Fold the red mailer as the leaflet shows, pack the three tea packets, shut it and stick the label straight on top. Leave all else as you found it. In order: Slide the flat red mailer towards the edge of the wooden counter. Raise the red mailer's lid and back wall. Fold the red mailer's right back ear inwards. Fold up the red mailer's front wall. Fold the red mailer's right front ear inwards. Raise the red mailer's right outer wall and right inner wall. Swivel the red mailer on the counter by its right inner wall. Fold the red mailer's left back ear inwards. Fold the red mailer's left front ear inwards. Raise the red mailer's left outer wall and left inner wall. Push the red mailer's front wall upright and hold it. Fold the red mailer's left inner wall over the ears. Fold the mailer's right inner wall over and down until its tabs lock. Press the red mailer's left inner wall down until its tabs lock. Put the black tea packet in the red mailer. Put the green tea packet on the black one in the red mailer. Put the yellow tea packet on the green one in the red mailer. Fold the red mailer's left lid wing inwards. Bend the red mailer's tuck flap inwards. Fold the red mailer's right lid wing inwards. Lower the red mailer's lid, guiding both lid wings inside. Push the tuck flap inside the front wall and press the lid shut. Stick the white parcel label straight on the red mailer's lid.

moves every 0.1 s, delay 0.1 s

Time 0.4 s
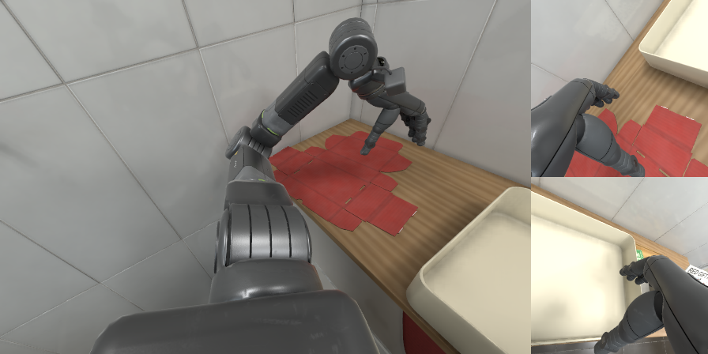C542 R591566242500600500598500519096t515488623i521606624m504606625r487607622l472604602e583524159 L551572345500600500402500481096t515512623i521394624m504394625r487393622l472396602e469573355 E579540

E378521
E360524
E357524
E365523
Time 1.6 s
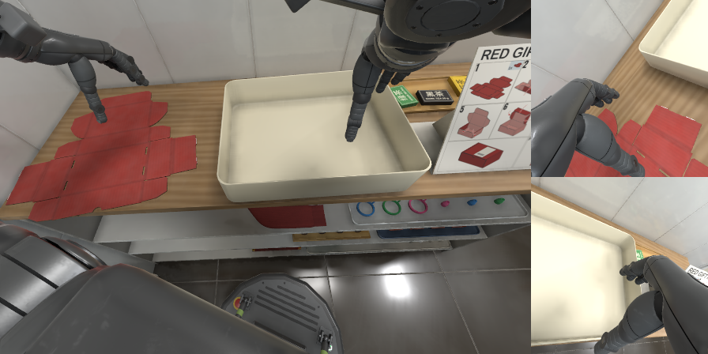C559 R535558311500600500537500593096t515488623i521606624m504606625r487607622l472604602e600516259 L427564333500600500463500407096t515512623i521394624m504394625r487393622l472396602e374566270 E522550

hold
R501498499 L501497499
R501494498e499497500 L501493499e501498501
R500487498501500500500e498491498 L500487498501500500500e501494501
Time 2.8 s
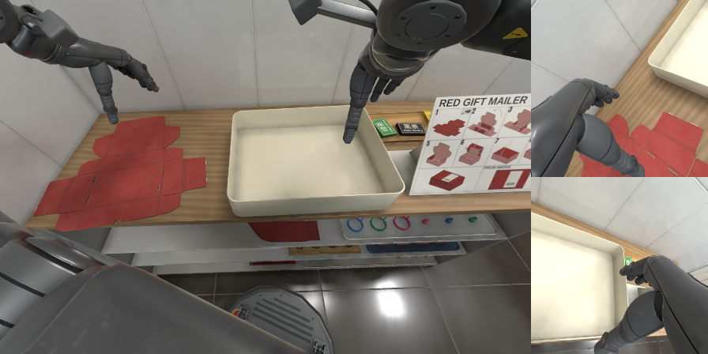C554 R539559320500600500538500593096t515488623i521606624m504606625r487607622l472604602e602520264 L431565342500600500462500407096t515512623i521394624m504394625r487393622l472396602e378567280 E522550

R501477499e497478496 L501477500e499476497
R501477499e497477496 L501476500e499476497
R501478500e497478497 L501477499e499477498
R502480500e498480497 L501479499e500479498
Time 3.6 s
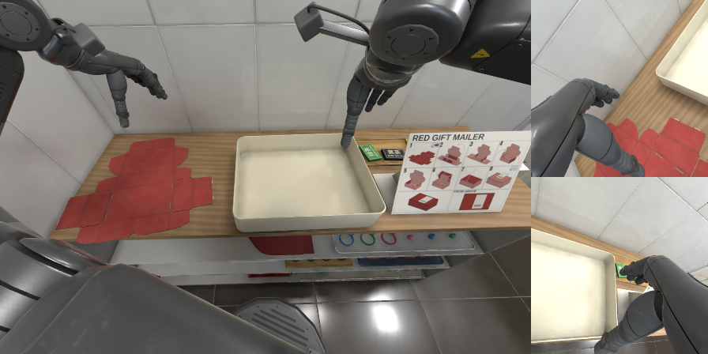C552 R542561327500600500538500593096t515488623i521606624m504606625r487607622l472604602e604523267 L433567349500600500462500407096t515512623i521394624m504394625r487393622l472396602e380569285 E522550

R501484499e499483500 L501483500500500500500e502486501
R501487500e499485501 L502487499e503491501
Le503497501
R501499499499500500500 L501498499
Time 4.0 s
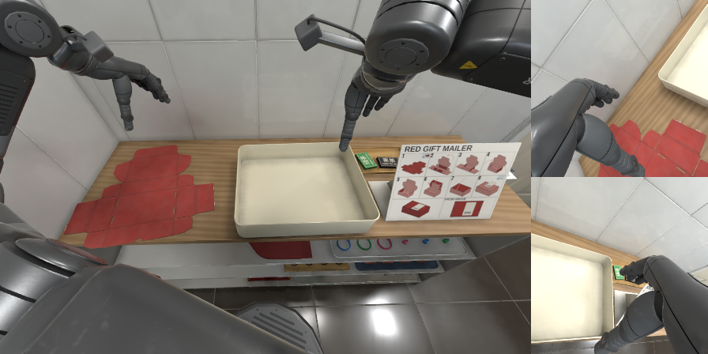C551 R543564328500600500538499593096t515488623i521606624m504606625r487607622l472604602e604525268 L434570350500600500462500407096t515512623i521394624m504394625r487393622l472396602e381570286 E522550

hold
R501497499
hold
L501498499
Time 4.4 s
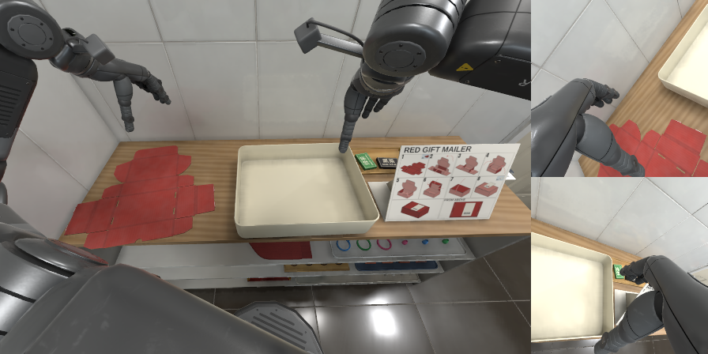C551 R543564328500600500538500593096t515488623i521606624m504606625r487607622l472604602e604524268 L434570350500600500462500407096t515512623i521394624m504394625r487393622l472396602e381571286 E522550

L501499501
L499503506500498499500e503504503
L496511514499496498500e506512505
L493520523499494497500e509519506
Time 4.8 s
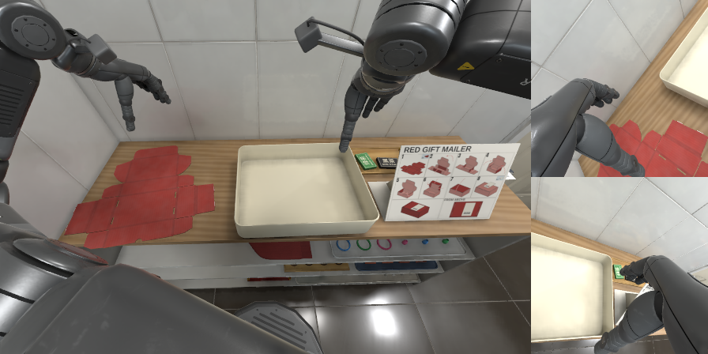C551 R543564328500600500538500593096t515488623i521606624m504606625r487607622l472604602e604524268 L434571352501600500464500407096t515512623i521394624m504394625r487393622l472396602e381571287 E522550

L492529532499493497500e512524507
L494540538498492498500e517529510
L497550541498491499500e522532513
L503560543497492502500e527534516
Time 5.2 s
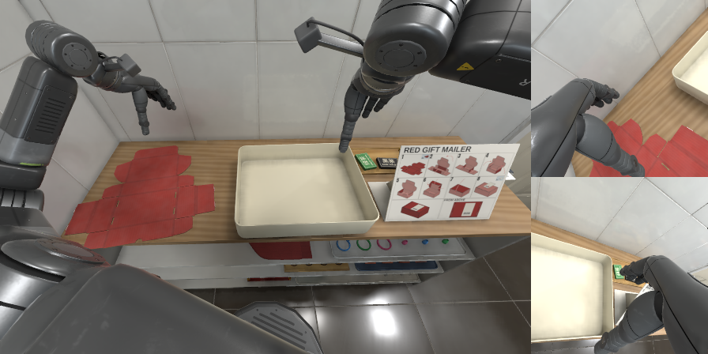C551 R543564328500600500538500593096t515488623i521606624m504606625r487607622l472604602e604524268 L430589369505600497476498403096t515512623i521394624m504394625r487393622l472396602e389584291 E522550

L511567542497494505500e533533519
L521569539497497508500e538531520
L530569535498499512500e542527521
L537564531499502515500e544522522
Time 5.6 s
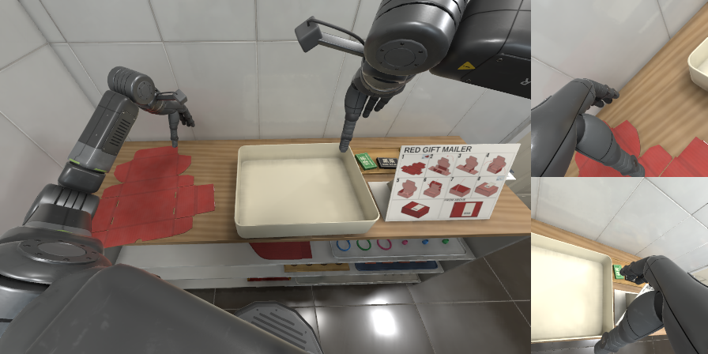C551 R543564328500600500538500593096t515488623i521606624m504606625r487607622l472604602e604524268 L436614383498600491482491402096t515512623i521394624m504394625r487393622l472396602e400594298 E522550

L542555526501506516500e544517521
L544545521502508517500e544513519
L542533517504509517500
L539524514504509516500
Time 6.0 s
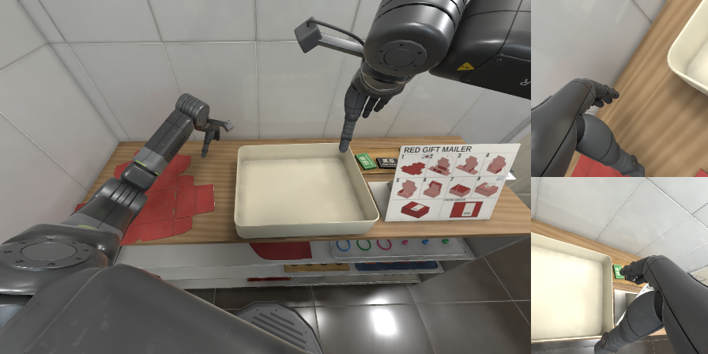C551 R543564328500600500538500593096t515488623i521606624m504606625r487607622l472604602e603524268 L454638395471595494475486404096t515512623i521394624m504394625r487393622l472396602e423602308 E522550

L533515511504509514500
L525508508504507511500
L516504505503505507500
L508501502502503503500
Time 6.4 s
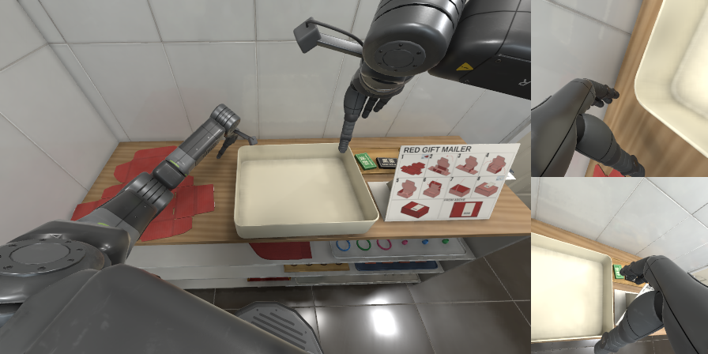C551 R542564328500600500538500593096t515488623i521606624m504606625r487607622l472604602e603524268 L463643399456590501468485406096t515512623i521394624m504394625r487393622l472396602e431602312 E522550

hold
hold
hold
hold
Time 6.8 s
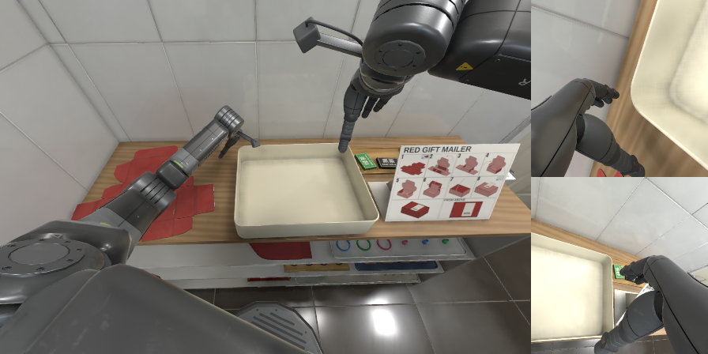C551 R542564328500600500538500593096t515488623i521606624m504606625r487607622l472604602e603524268 L464644400455589503466486407096t515512623i521394624m504394625r487393622l472396602e433602312 E522550

hold
hold
L500497498
L500496497
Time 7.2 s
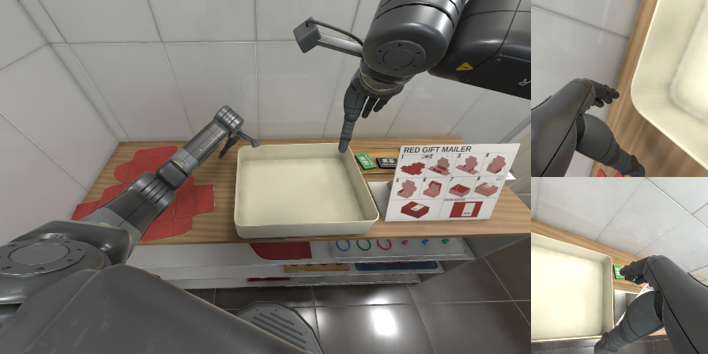C551 R542564328500600500538500593096t515488623i521606624m504606625r487607622l472604602e603524268 L464643400455589503466486407096t515512623i521394624m504394625r487393622l472396602e433602312 E522550

L501497498
hold
hold
hold
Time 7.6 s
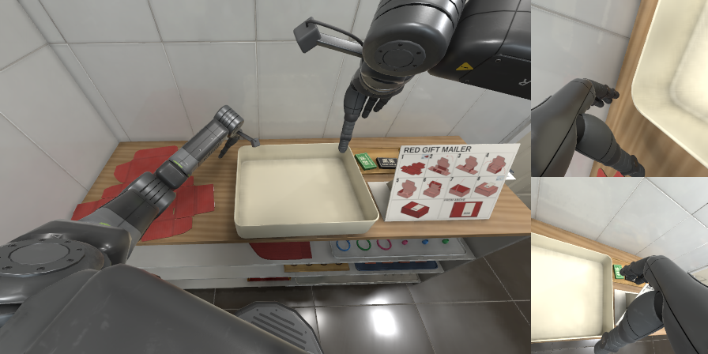C551 R542564328500600500538500593096t515488623i521606624m504606625r487607622l472604602e603524268 L464643400455589503466486407096t515512623i521394624m504394625r487393622l472396602e433602312 E522550

R500500498500500501500
R498502499500500503500
R494504500500500505500
R491506500499499507500
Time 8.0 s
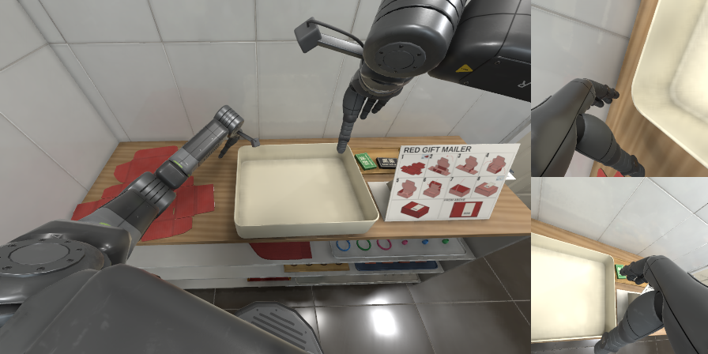C551 R541565328497600499538501593096t515488623i521606624m504606625r487607622l472604602e604525268 L464643400455589503466486407096t515512623i521394624m504394625r487393622l472396602e433602312 E522550

R487509501499499510500e501507502
R484511501498499513500e502509502
R481512501498500515500e502512503
R478513501497500518500e503515503
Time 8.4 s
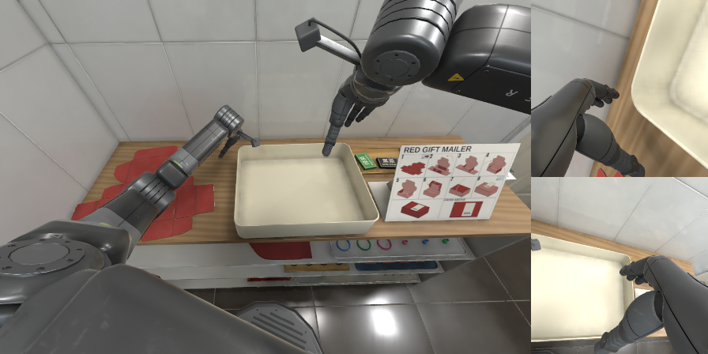C551 R533570329479598496535511593096t515488623i521606624m504606625r487607622l472604602e604529269 L464643400455589503466486407096t515512623i521394624m504394625r487393622l472396602e433602312 E522550

R475513501496500521500e503516503
R473512501496501523500e504519503
R470511501495502526500e503523504
R469509501494503528500e503523503
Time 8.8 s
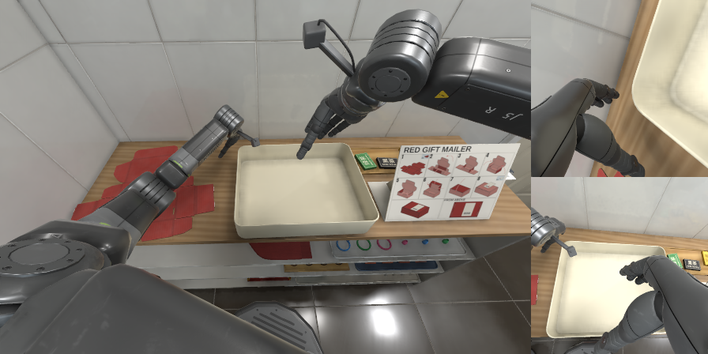C551 R522575330453588492531525592096t515488623i521606624m504606625r487607622l472604602e605535270 L464643400455589503466486407096t515512623i521394624m504394625r487393622l472396602e433602312 E522550

R468505501493505530500e504526502
R469501501492506532500e503528502
R471498502490507534500e504529500
R474495505489509536500e502531500
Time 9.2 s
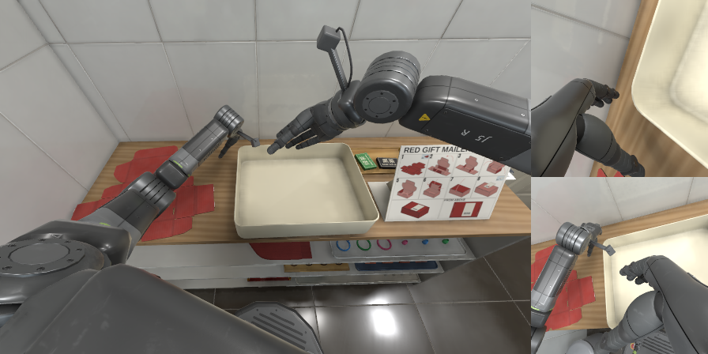C551 R505575331415552488519551584096t515488623i521606624m504606625r487607622l472604602e607548272 L464643399455589503466486407096t515512623i521394624m504394625r487393622l472396602e433602312 E522550

R478491508488510538500e503532498
R485489510486512540500e503533496
R493488514485513541500e502535495
R501487517484515542500e501536493
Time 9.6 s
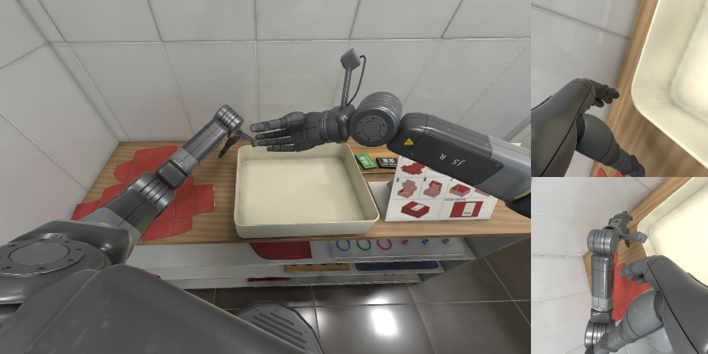C551 R498570335400503497500569572096t515488623i521606624m504606625r487607622l472604602e608558271 L464643400455589503466486407096t515512623i521394624m504394625r487393622l472396602e433602312 E522550

R510490521483516542500e500537492
R519493523483517542500e499536490
R529498526482518544500e498536488
R539503526482520544500e497536487
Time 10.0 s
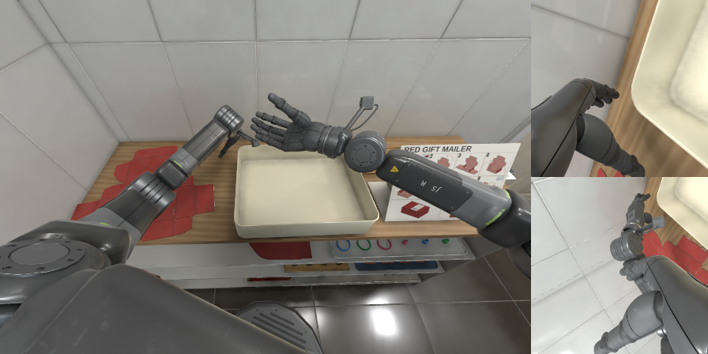C551 R505564348424442529464575556096t515488623i521606624m504606625r487607622l472604602e608577266 L464643400455589503466486407096t515512623i521394624m504394625r487393622l472396602e433602312 E522550

R549512527481522545500e497534486
R554517524482522546500e495531487
R559524522481523547500e493528489
R562530521479524549500e491525491
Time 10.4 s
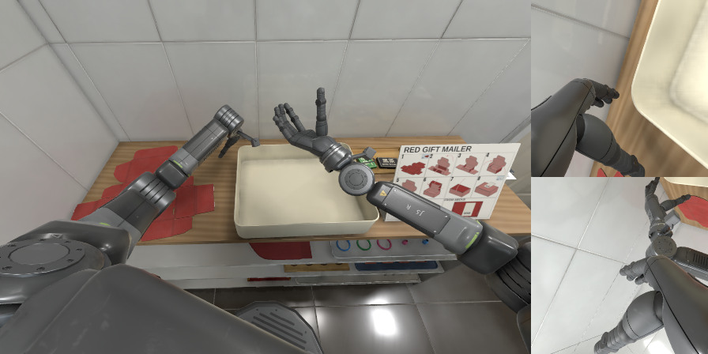C551 R527570359478424561439560552096t515488623i521606624m504606625r487607622l472604602e606587262 L464643400455589503466486407096t515512623i521394624m504394625r487393622l472396602e433602312 E522550

R562535520477525551500e488519496
R553537516477524551500e486512502
R538535512479521547500e486506508
R525532508480518542500e486501511
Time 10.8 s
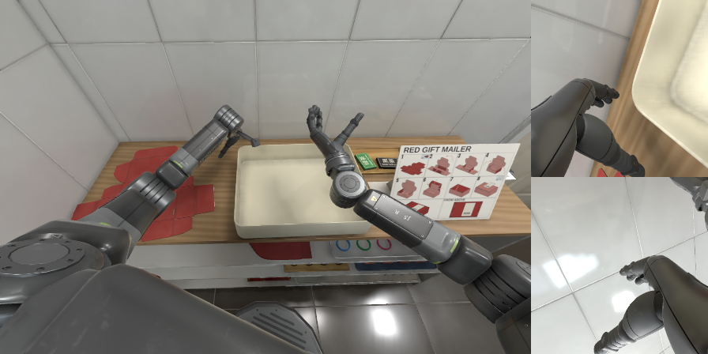C551 R555588369555465576427524564096t515488623i521606624m504606625r487607622l472604602e600596261 L464643400455589503466486407096t515512623i521394624m504394625r487393622l472396602e433602312 E522550

R513529504481515539500e486498513
R504526501482514538500e486495514
R499527497481515538500e485495515
R495525494481517538500e484494515
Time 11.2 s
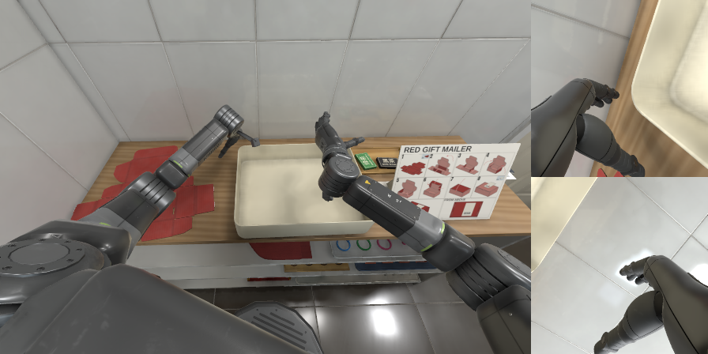C551 R559603369574523563435503576096t515488623i521606624m504606625r487607622l472604602e595595266 L464643400455589503466486407096t515512623i521394624m504394625r487393622l472396602e433602312 E522550

R491525491482520539500e483494514
R489523489484524541500e482494514
R490519488486527538500e483495512
R491515489489528534500e484496511
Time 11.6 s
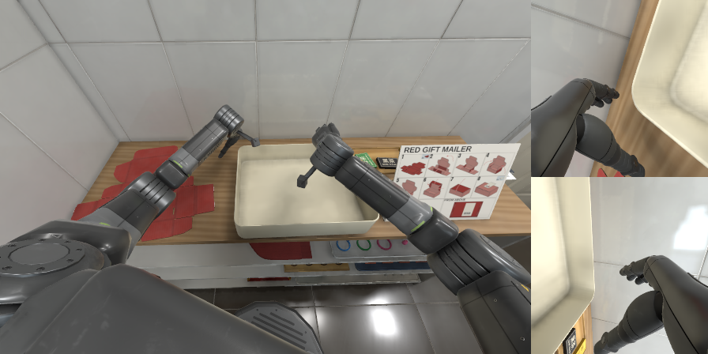C551 R555616364561575527466494594096t515488623i521606624m504606625r487607622l472604602e588592272 L464643400455589503466486407096t515512623i521394624m504394625r487393622l472396602e433602312 E522550

R493510491492527529500e486497508
R494507492494526525500e487497507
R495505493495524521500e488498506
R496505494495523518500e489498505
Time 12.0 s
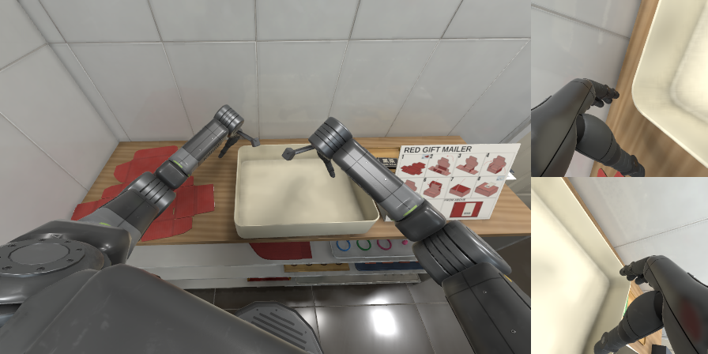C551 R551620360536593503500497600096t515488623i521606624m504606625r487607622l472604602e584592274 L464643400455589503466486407096t515512623i521394624m504394625r487393622l472396602e433602312 E522550

R496504494496521515500e490498505
R497502495497519513500e492498504
R498502496497516511500e493499504
R499501496497514508500e493499503
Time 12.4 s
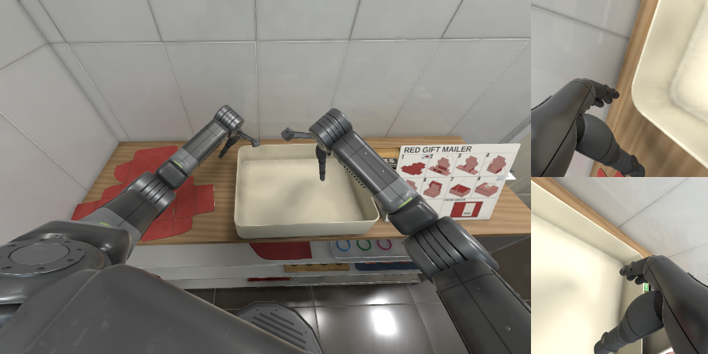C551 R549623358514598489530506595096t515488623i521606624m504606625r487607622l472604602e580591276 L465643399455589503466486407096t515512623i521394624m504394625r487393622l472396602e433602312 E522550

R498501496498512507500e494499503
R498500497499509505500e495498502
R499500497499507504500
R500499498499504503500
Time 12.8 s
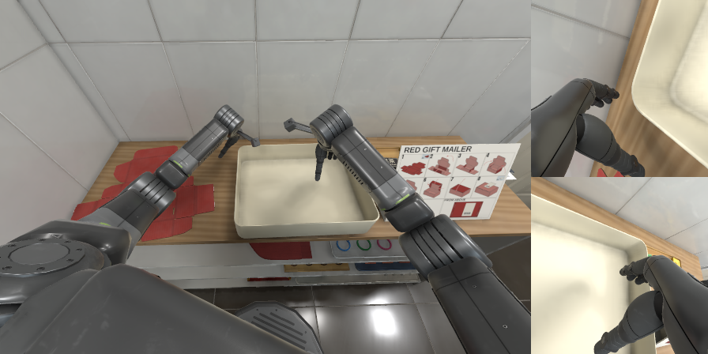C551 R547624357502599485545513589096t515488623i521606624m504606625r487607622l472604602e578591277 L464643400455589503466486407096t515512623i521394624m504394625r487393622l472396602e433602312 E522550

R500500498
hold
hold
hold
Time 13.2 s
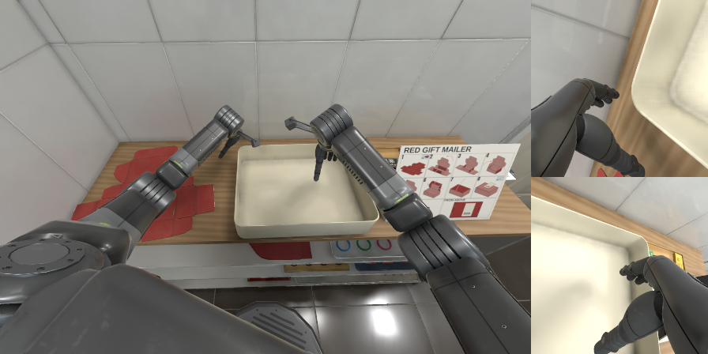C551 R547624356500599484546514588096t515488623i521606624m504606625r487607622l472604602e577591277 L465643399455589503466486407096t515512623i521394624m504394625r487393622l472396602e433603312 E522550

hold
R501498499
R502497498
hold
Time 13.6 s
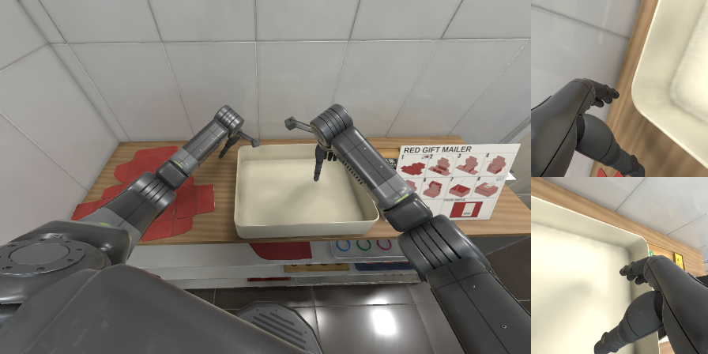C551 R547624356500599484545514588096t515488623i521606624m504606625r487607622l472604602e577591277 L465643399455589503466486407096t515512623i521394624m504394625r487393622l472396602e433603312 E522550

hold
R500499498 L502495497500501499500
L510478487501508494500
L519460476502516488500
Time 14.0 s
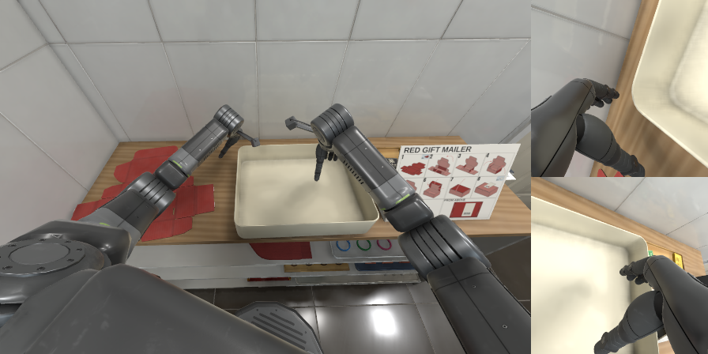C551 R547623356500599484545514588096t515488623i521606624m504606625r487607622l472604602e577591276 L466640398458591505462488408096t515512623i521394624m504394625r487393622l472396602e431603311 E522550

L524451469502521486500
L524454469501521487500
L516471480500514491500
L507488492
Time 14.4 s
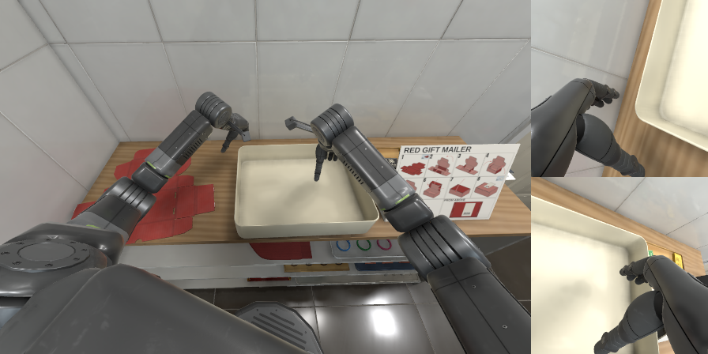C551 R547623356500599484545514588096t515488623i521606624m504606625r487607622l472604602e578591277 L476623388477596516438499422096t515512623i521394624m504394625r487393622l472396602e422602308 E522550

hold
hold
hold
B500501507
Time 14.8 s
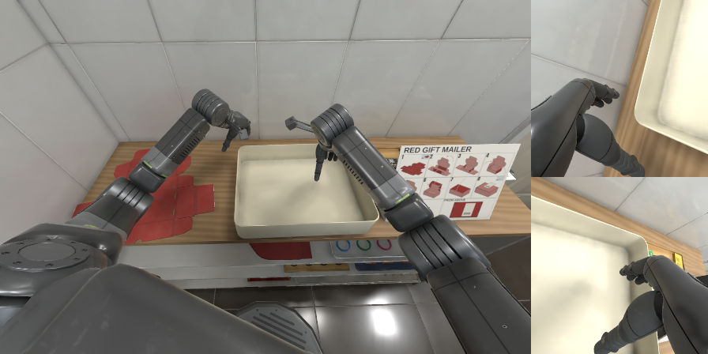C551 R547623356500599484545514588096t515488623i521606624m504606625r487607622l472604602e578591277 L476623387478596516437499422096t515512623i521394624m504394625r487393622l472396602e421602308 E522550

B500503518
B501506531
B501508542
B501510552
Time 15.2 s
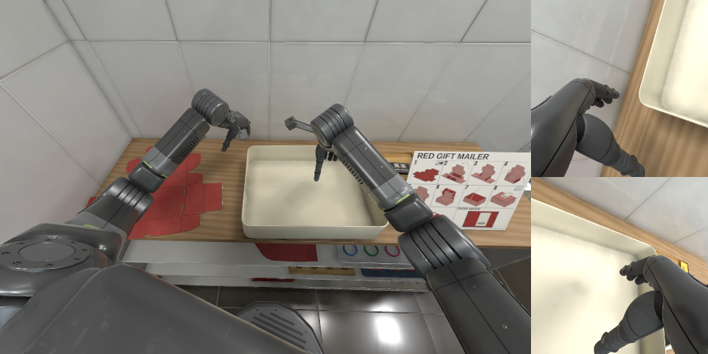C551 R547623356500599484545514588096t515488623i521606624m504606625r487607622l472604602e577591277 L476623388478596516437498422096t515512623i521394624m504394625r487393622l472396602e421602308 E522550

B501511561
B501512568
B501513573
B501514577
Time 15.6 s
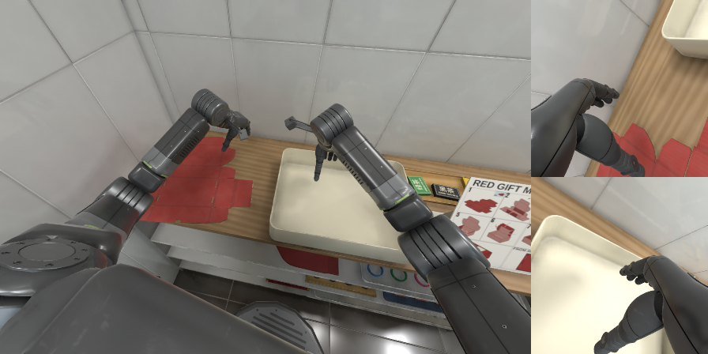C551 R547623356500599484545514588096t515488623i521606624m504606625r487607622l472604602e579591274 L476623387478596516437498422096t515512623i521394624m504394625r487393622l472396602e424602309 E522550

B501514576
B501514574
B501513569
B501511562
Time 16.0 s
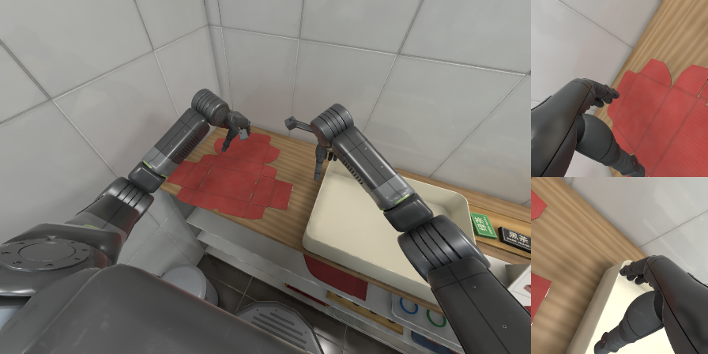C551 R547623356501599484545514588096t515488623i521606624m504606625r487607622l472604602e578591277 L476623387478596516437499422096t515512623i521394624m504394625r487393622l472396602e422602307 E522550

B501510554
B501508546
B501506534
B501504522
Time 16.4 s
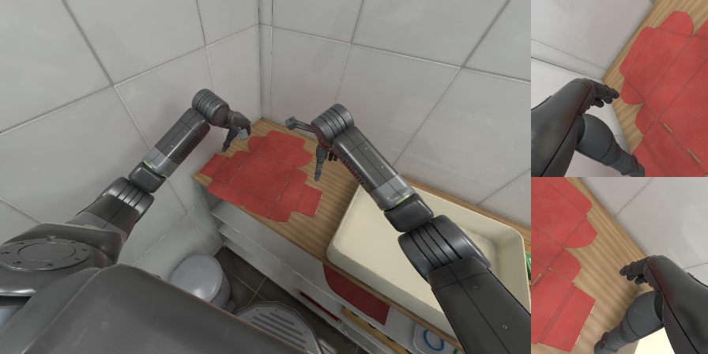C551 R547623356501599484545514588096t515488623i521606624m504606625r487607622l472604602e579591275 L476623387478596516437499422096t515512623i521394624m504394625r487393622l472396602e423602309 E522550

B500502509
hold
hold
hold
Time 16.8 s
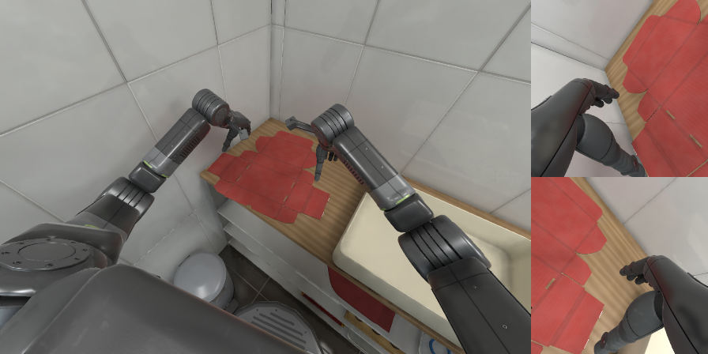C551 R547623356500599484545514588096t515488623i521606624m504606625r487607622l472604602e578591277 L476623387478596516437499422096t515512623i521394624m504394625r487393622l472396602e422602308 E522550

hold
hold
R501521498 L496515505500495504500
R501543497 L491531511500490508500
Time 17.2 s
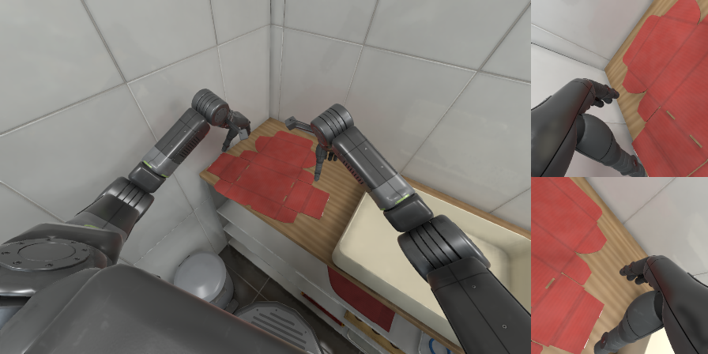C551 R547626356500599484545514588096t515488623i521606624m504606625r487607622l472604602e578592276 L475625388476596515440497420096t515512623i521394624m504394625r487393622l472396602e422602308 E522550

R502555496500501500500 L490539514500487510500
R501552497 L490537514500487510500
R501548497 L488538514500487510500
R500540498e496507496 L487537515500488509500
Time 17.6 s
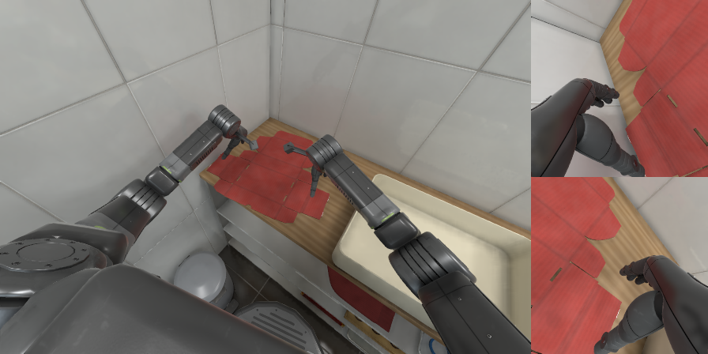C551 R547647355500599484546514588096t515488623i521606624m504606625r487607622l472604602e575599272 L470640394462592509454490412096t515512623i521394624m504394625r487393622l472396602e428604308 E522550

R500523498e499501500 L488535513500491506500
R501507499 L490530509500494503500
L494517504
hold
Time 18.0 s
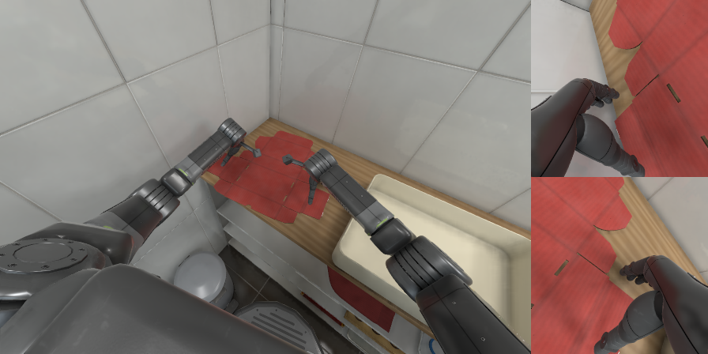C551 R547655355500599484546514588096t515488623i521606624m504606625r487607622l472604602e574601271 L465654399454589503466486407096t515512623i521394624m504394625r487393622l472396602e435606309 E522550

hold
hold
L500499499
R501501499 L500501499
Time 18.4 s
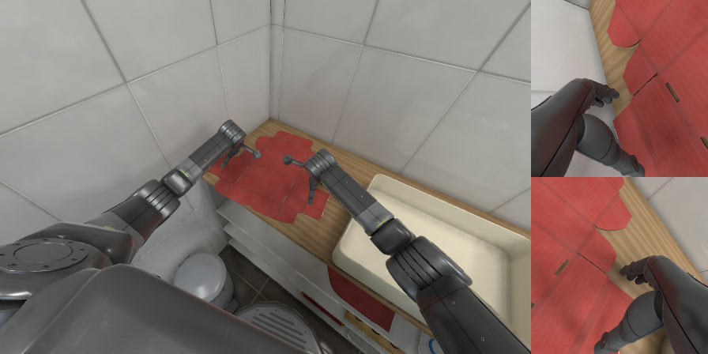C551 R547655355500599484546514588096t515488623i521606624m504606625r487607622l472604602e574601271 L465655399454589503466486407096t515512623i521394624m504394625r487393622l472396602e435606310 E522550

R501503499 L501503499
R500504499 L501503499
R500503499e500497503 L501503498
R500504498e502495503 L500504498
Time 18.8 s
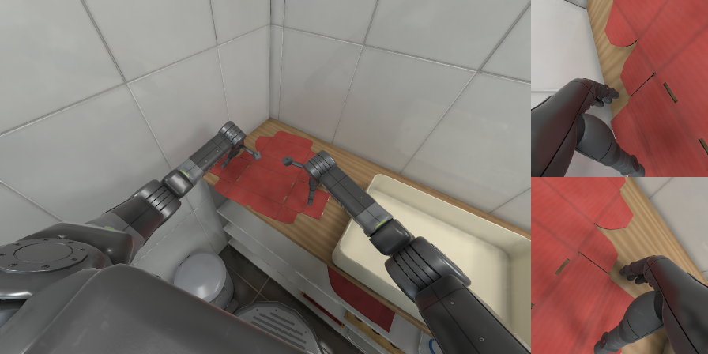C551 R547657355500599484546514588096t515488623i521606624m504606625r487607622l472604602e574602271 L465656399454589503466486407096t515512623i521394624m504394625r487393622l472396602e436606309 E522550

R501504499e502495503 L501504499
R501499499e499500501 L500498499
L501496499
hold
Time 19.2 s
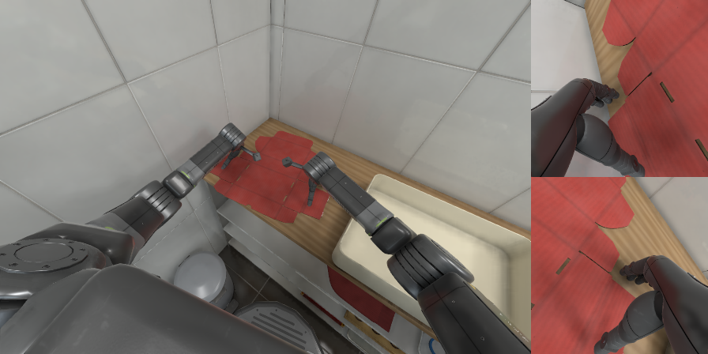C551 R547658355501599484546514588096t515488623i521606624m504606625r487607622l472604602e575601272 L465657399454589503466486407096t515512623i521394624m504394625r487393622l472396602e436607309 E522550

hold
hold
hold
hold
